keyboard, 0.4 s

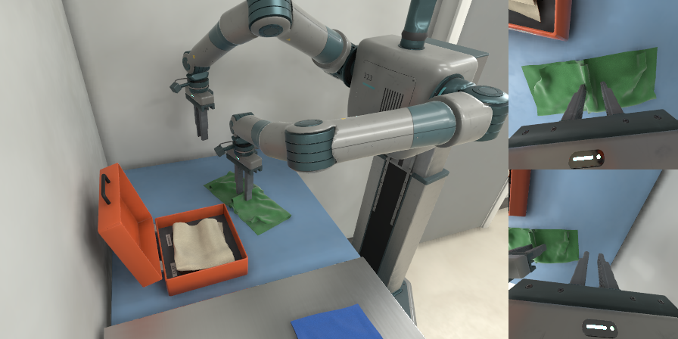R -174 581 1053, 0 100 0, -54 0 84, 22. L -23 721 899, 0 100 0, -63 0 77, 36. Base. Camera 749, 1 57 82, 100 -2 0

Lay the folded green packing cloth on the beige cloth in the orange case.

L> f7 w1
